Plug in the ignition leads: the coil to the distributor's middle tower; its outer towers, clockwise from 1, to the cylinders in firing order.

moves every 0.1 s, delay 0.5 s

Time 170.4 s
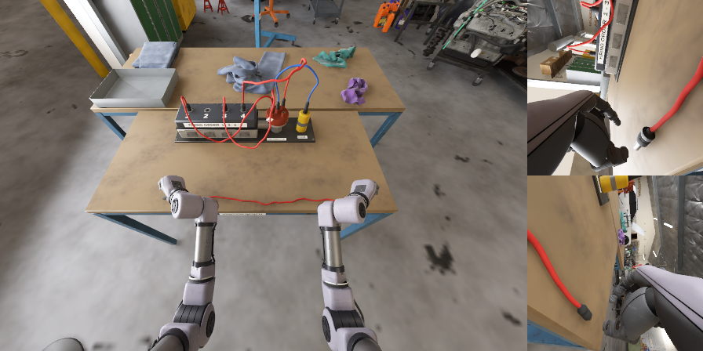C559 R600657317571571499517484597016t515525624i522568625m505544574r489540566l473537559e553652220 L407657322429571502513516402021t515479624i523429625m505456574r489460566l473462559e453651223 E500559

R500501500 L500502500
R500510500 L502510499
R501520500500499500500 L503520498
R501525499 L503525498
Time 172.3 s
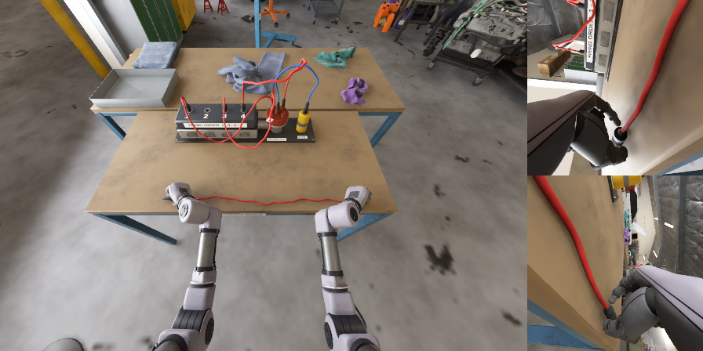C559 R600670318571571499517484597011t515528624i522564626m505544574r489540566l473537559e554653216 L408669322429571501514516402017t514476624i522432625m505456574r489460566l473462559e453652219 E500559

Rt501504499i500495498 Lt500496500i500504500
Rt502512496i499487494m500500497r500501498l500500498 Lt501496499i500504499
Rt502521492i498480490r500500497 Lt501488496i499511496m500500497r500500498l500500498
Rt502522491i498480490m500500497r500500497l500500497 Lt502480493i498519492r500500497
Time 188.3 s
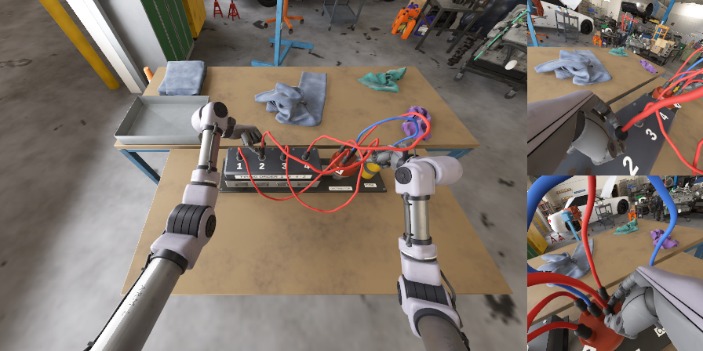C559 R592630345436570532560519577003t515533624i521557625m505545563r488543556l472540551e599633238 L497631355557568454452481414007t516469624i522439625m505455563r488457556l472460551e457606277 E500559

hold
Lt503478492
hold
hold
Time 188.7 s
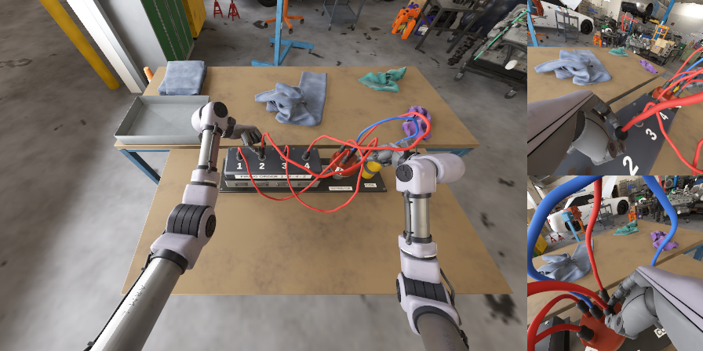C559 R592628345438571533561518577003t515533624i521557625m505545563r488543556l472540551e598632239 L497631355557568454452481414007t516469624i522439625m505455563r488457556l472460551e457606277 E500559

hold
R501501500500500501500
R502502499499500502500
R502503499499500503500
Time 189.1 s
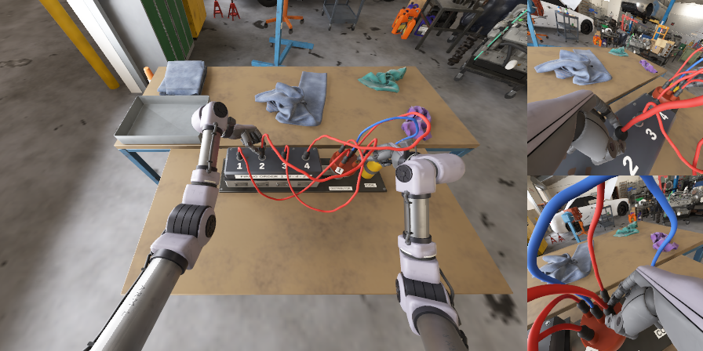C559 R592628345438571533561518577003t515533624i521557625m505545563r488543556l472540551e598632239 L497631355557568454452481414007t515469624i522439625m505455563r488457556l472460551e457606277 E500559

hold
R500503500
R500505500
R500506499
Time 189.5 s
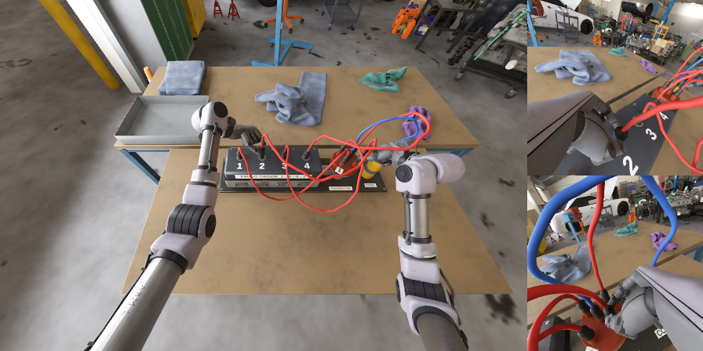C559 R592628345437570533561518577003t515533624i521557625m505545563r488543556l472540551e599632239 L497631355557568454452481414007t515469624i522440625m505455563r488457556l472460551e457606277 E500559

R500506499
hold
R499504499499500500500
hold
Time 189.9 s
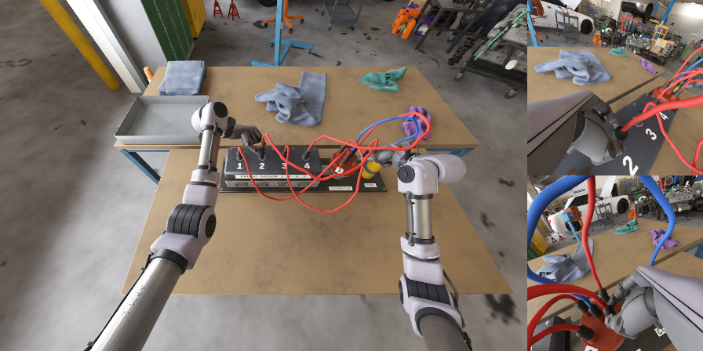C559 R593630345435569532560520577003t515533624i521557625m505545563r488543556l472540551e599632238 L497631355557568454452481414007t515469624i522440625m505455563r488457556l472460551e457606277 E500559

hold
R499498500
R499493500500500499500
R498492501500500498500
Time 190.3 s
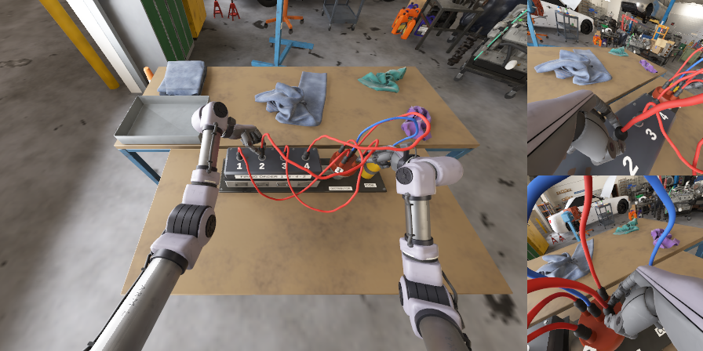C559 R593631345435569532560520577003t515533624i521557625m505545563r488543556l472540551e599632237 L497631355557568454452481414007t515469624i522440625m505455563r488457556l472460551e457606277 E500559

R499495500500500497500
R499498500
hold
hold
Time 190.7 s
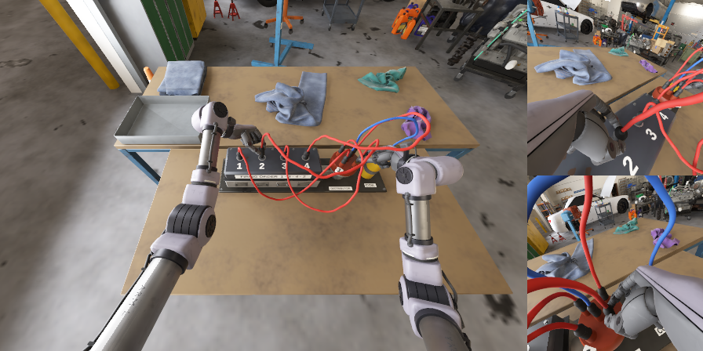C559 R593630345435569532560520577003t515533624i521557625m505545563r488543556l472540551e599632238 L497631355557568454452481414007t515469624i522440625m505455563r488457556l472460551e457606277 E500559

hold
hold
hold
hold
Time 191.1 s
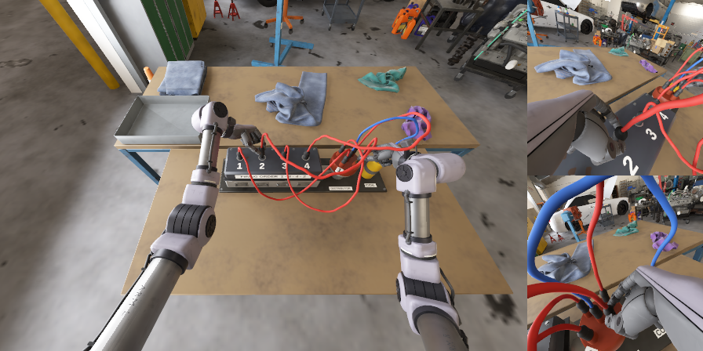C559 R592628345438571532561518577003t515533624i521557625m505545563r488543556l472540551e598632239 L497631355557568454452481414007t515469624i522440625m505455563r488457556l472460551e457606277 E500559

hold
R501500500500500501500
R501501499500500502500
R501503499500500502500
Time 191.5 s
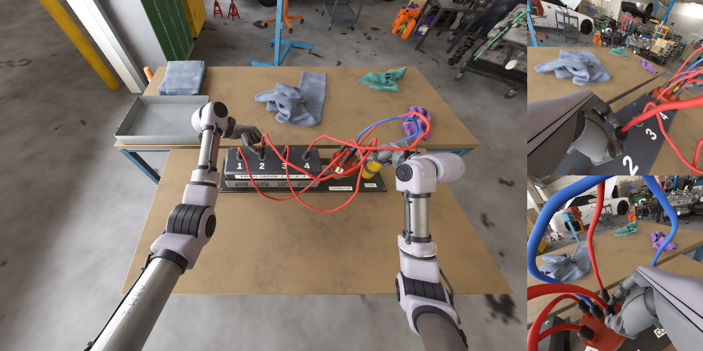C559 R592628345438571532561518577003t515533624i521557625m505545563r488543556l472540551e598632239 L497631355557568454452481414007t515469624i522440625m505455563r488457556l472460551e457606277 E500559

R501503499
R500504500
R500505500
R499506499
R500505499
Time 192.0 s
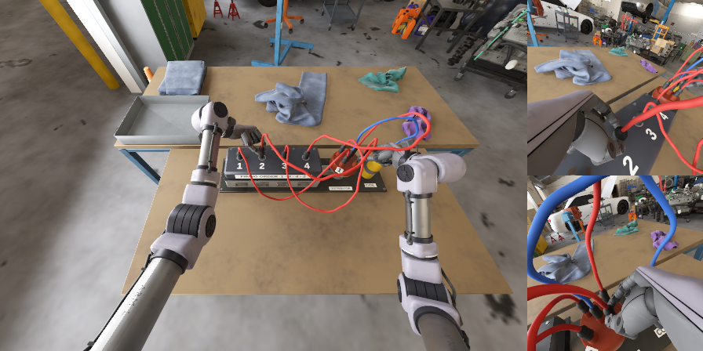C559 R592629345436570532560520577003t515533624i521557625m505545563r488543556l472540551e599632238 L497631355557568454452481414007t515469624i522440625m505455563r488457556l472460551e457606277 E500559

R500505499
hold
hold
hold
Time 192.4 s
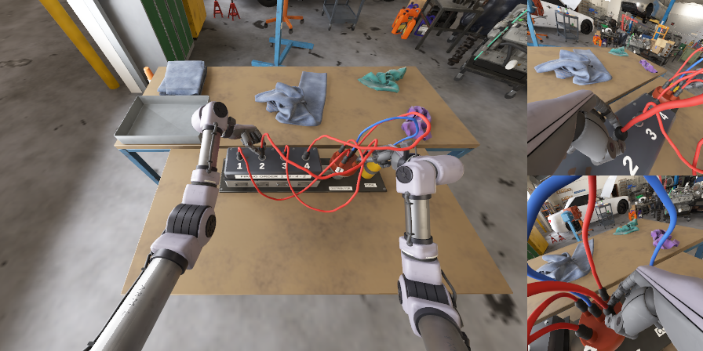C559 R592630345436570532560520577003t515533624i521557625m505545563r488543556l472540551e599633238 L497631355557568454452481414007t515469624i522440625m505455563r488457556l472460551e457606277 E500559

hold
hold
hold
R499505500 L500505499
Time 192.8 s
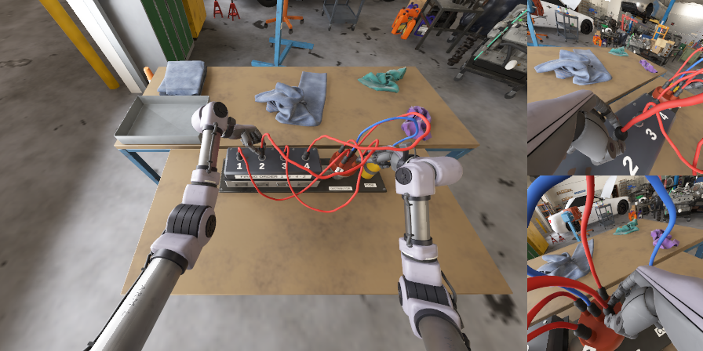C559 R593631345436570532560519577003t515533624i521557625m505545563r488543556l472540551e599633237 L497631355557568454452481414007t515469624i522440625m505455563r488457556l472460551e457606277 E500559

R498507501t505531485i498471484 L501508499t506468486i498528485
R498508500t505534483i497469482 L500510497t506465484i498531483
R498508498 L499512496
R500508497t506534483i498468481 L500511496
L499508497
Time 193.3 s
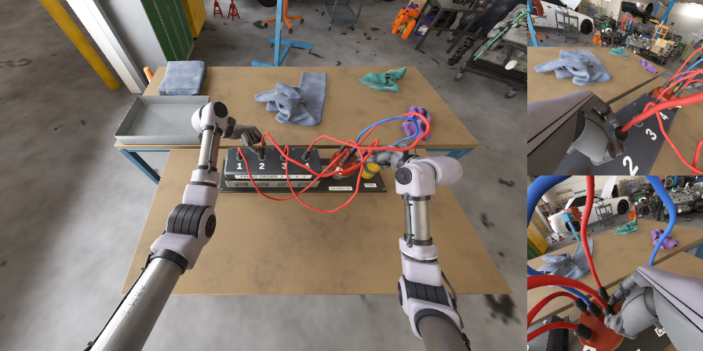C559 R593631345436570533560519577003t516533624i521557625m505545563r488543556l472540551e599633237 L497632355557568454452481414007t515469624i522440625m505455563r488457556l472460551e457606277 E500559

L499508496t505465484
R499507497
hold
hold
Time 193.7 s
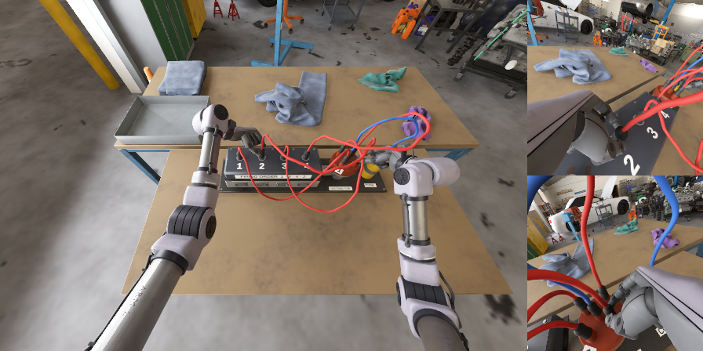C559 R592632345436569533560519578002t515534623i521557625m505545563r488543556l472540551e598633237 L497634355557568454452482414006t515469624i522440625m505455563r488457556l472460551e457607276 E500559

hold
hold
hold
hold
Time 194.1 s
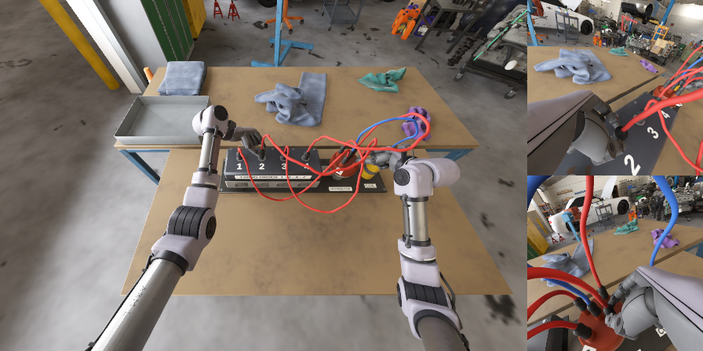C559 R592632345436569533560519578002t515534623i521557625m505545563r488543556l472540551e599633236 L497634355557568454452482414006t515469624i522440625m505455563r488457556l472460551e457608276 E500559

R499508497t506535482i497466479 L500509496t505463482i497532482
R498509496t507536481i497465478 L500511495t505462481i497533481
R498510495 L499515493
R498512494 L498519491
R498514494t507536481 L498522491t505462481i497534480
R498515494t505536481i497465477 L499522492
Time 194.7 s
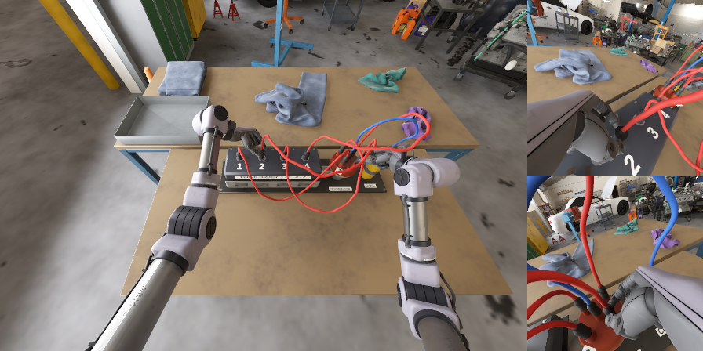C559 R592632345436569533560519578002t515534623i521557625m505545563r488543556l472540551e599633236 L497634355557568454452482414006t515469624i522440624m505455563r488457556l472460551e457608276 E500559

R497514495 L498520493
R498513495 L498518493
L498518492
L498518492
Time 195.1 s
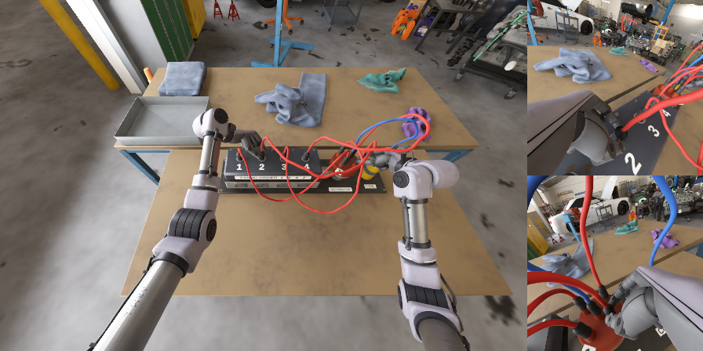C559 R592633344436569533560519578002t514535623i521557625m505545563r488543556l472540551e599634235 L497637354557568455452482414005t514468624i522440625m505455563r488457556l472460551e456610274 E500559

hold
hold
R499512494 L498517492
R499509496 L499512494
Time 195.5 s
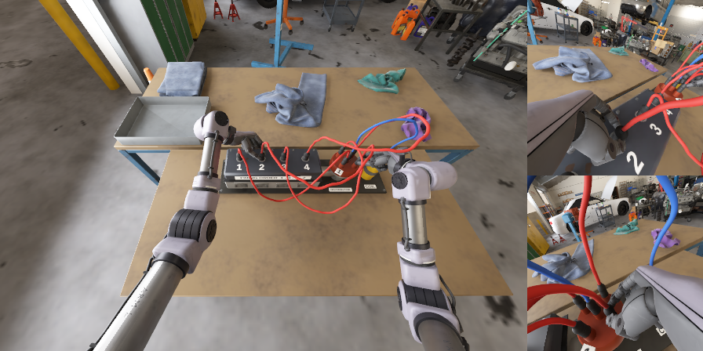C559 R592633344436569533560518578002t513534623i521556625m505545563r488543556l472540551e599634234 L497638354557568455452483414006t515468624i522440624m505455563r488457556l472460551e456610274 E500559

R500505498 L500506496
R500500499 L500501499
R501497501 L500497501
R501497501 L500496502
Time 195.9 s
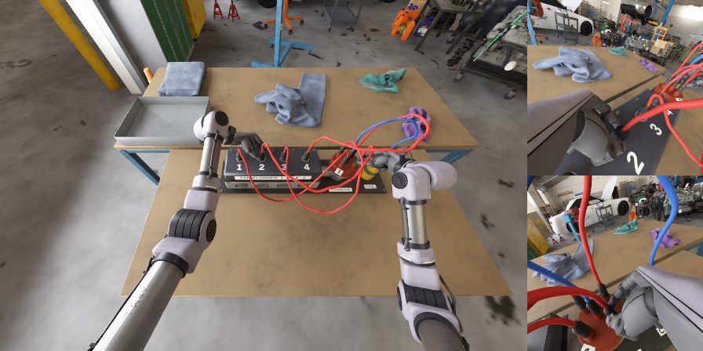C559 R592633344436569533560519578002t513534623i521556625m505545563r488543556l472540551e599634234 L497638354557568454452483414006t515469624i522440624m505455563r488457556l472460551e456610274 E500559

hold
L500497502
hold
hold
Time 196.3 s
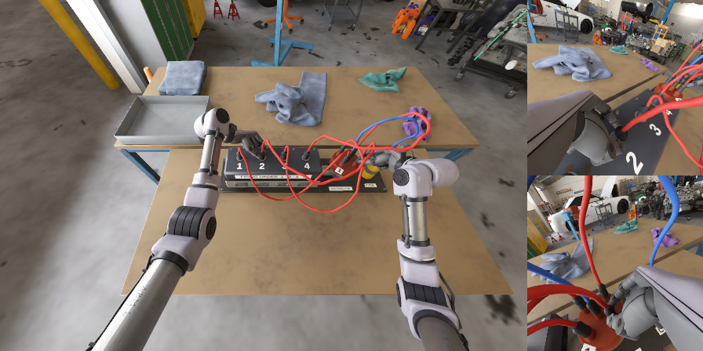C559 R592632345436570532560520577001t512534623i521556625m505545563r488543556l472540551e598633237 L497637355557568453452481414006t513468624i522440625m505455563r488457556l472460551e457607276 E500559

hold
Rt510535482
hold
hold
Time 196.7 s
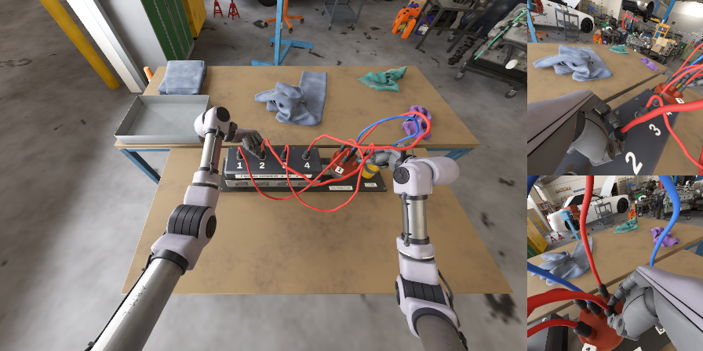C559 R592632345436570532560520577001t511535623i521556625m505545563r488543556l472540551e598633238 L497637355556568453453481414006t512468624i522440625m505455563r488457556l472460551e457607276 E500559

R501499502t508530487i498471484 L500499501t508469486i498528485
R500500502t503512496i499488495 L501500500t503487497i499511496
Rt500500499i500501500 Lt500501500i500500501
R502498500t500499500 L500499501i500499500
R509490496i500501500 L494490507
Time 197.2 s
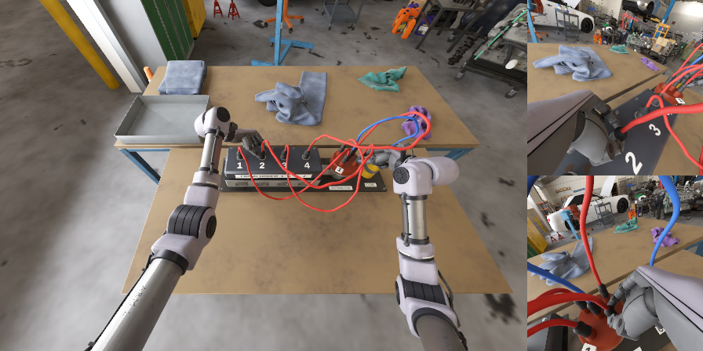C559 R592632345436570532560520577001t511535623i521556625m505545563r488543556l472540551e598633238 L497637355556568453453481414005t512468624i522440625m505455563r488457556l472460551e457607276 E500559

R519482489 L487478513t500500499i500500499
R529484478500498502500t501498500i500502500m500500501r500499501l500500501 L482465517t500502500i500498500
R535492467500496503500t502494501i501507500m500499505r500498505l500499504 L480458516t501507500i501493500m500501503r500501502l500501502
R538502459499494504500t503492501i501509500m500499506r500497506l500499504 L482454514503500500500t502508501i501491501m500501507r500501505l500501504
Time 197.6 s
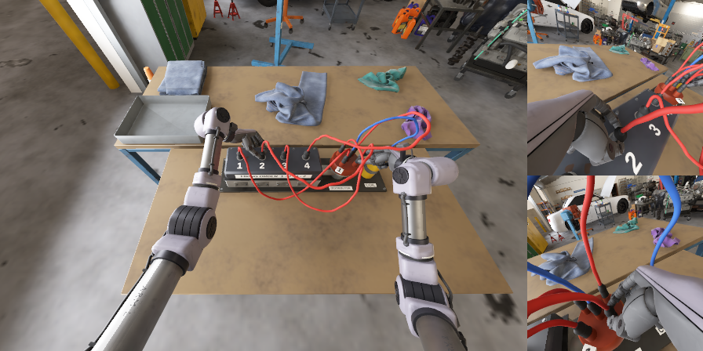C559 R592632345436570532560520577005t511532623i521558625m505545563r488543556l472540551e598633238 L497637355556568454452481414009t512470624i522438626m505455563r488457556l472460551e457607276 E500559

R539508458498493504500m500500506r500498507l500499505 L482451514506500500500m500502507r500501505l501502505
R542510466496493503500m500500506r500499505l500499504 L484450513508501500500t502503500m500501507r500501506l500501505
R547507476495493502500t501499500m500500505r500500504l500499503 L483448513511501500500t501501500m500500505r500501505l500501504
R551494487m500499504l500499502 L483449512514501500500r500501504l500500503
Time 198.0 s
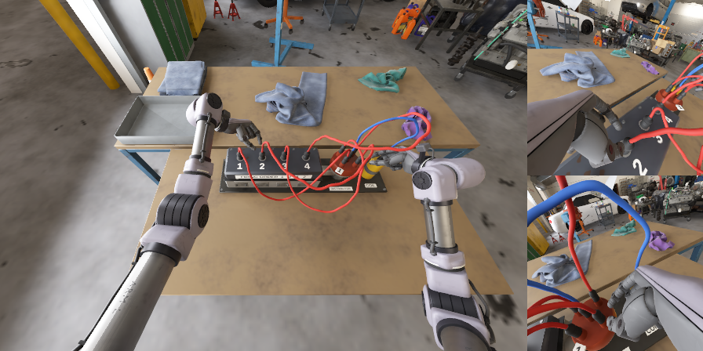C559 R602627337434569531558521579007t512531623i522561625m505545564r488542557l472540553e616624226 L491624361557568454452481414012t512472624i522436625m505455563r488458556l472460551e452594282 E500559

R552482494 L483451510517500500500m500499502r500501503
R551477498m500500501 L483458510517500500500
R549479499 L481466512516499500500r500500501
R542485501 L479475515513499500500
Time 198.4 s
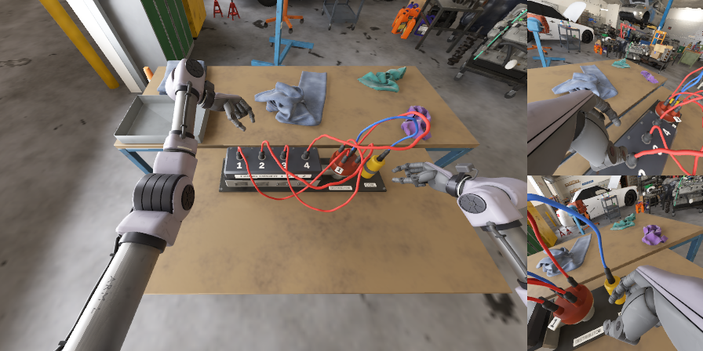C559 R620630322429567521549527583016t514525624i522567625m505544572r489540565l473538558e637595208 L483603367556573461452491413020t515478624i523429626m505457572r489459563l473462558e448581285 E500559

R533491502 L481485515509499500500
R518497502 L488493510
R506500501 L495498504
hold
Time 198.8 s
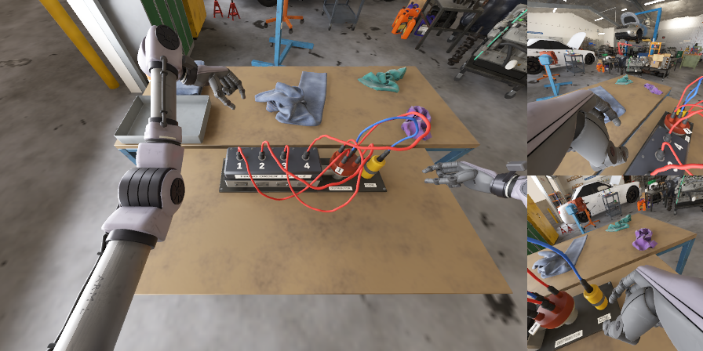C559 R641621321428567519548527583016t515525624i522567625m505543574r489540566l473538559e638589212 L476585372556580480452512413021t515478624i523429626m505456574r489460566l473462559e444577286 E500559

hold
hold
hold
hold
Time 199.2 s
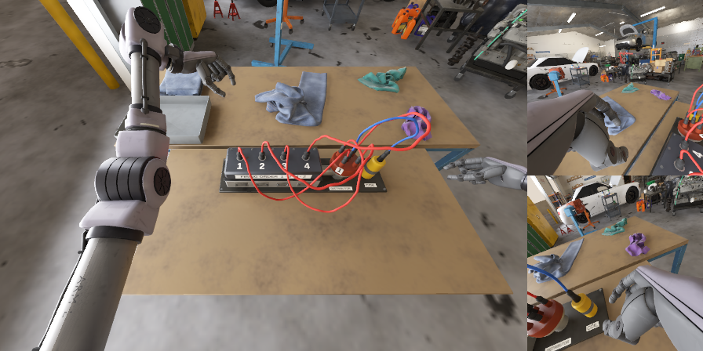C559 R650619321428567519548528583016t515525624i522567625m505544574r489540566l473538559e636593218 L471581377556582487452519414021t515478624i523429626m505456574r489460566l473462559e441570286 E500559

hold
hold
hold
hold
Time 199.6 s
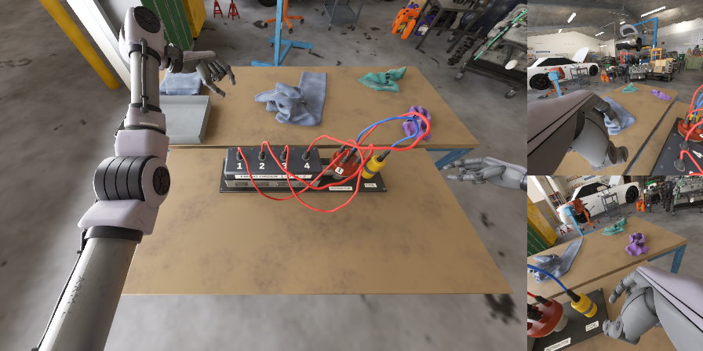C559 R650619321428567519548528583016t515525624i522567625m505544574r489540566l473538559e636593218 L471581377556582487453519414021t515478624i523429626m505456574r489460566l473462559e441570286 E500559

hold
hold
hold
hold
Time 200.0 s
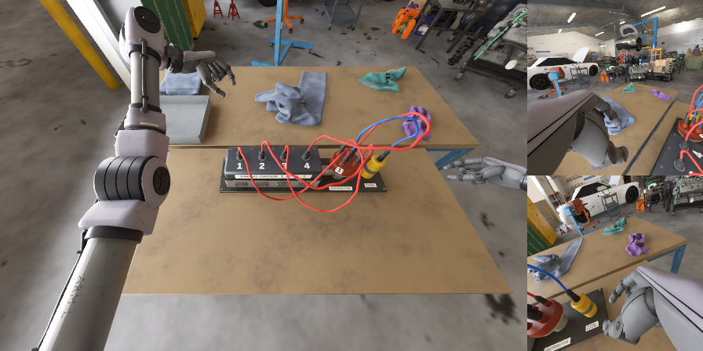C559 R650619321428567519548528583016t515525624i522567625m505544574r489540566l473538559e636593218 L471581377556582487453519414021t515478624i523429626m505456574r489460566l473462559e441570286 E500559

hold
hold
hold
hold
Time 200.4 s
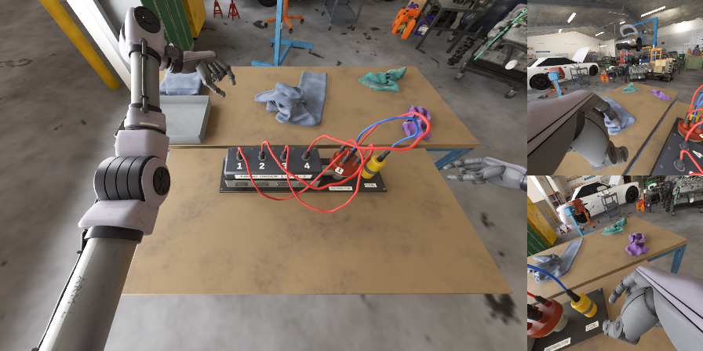C559 R650619321428567519548528583016t515525624i522567625m505544574r489540566l473538559e636593218 L471581377556582487453519414021t515478624i523429626m505456574r489460566l473462559e441570286 E500559

done
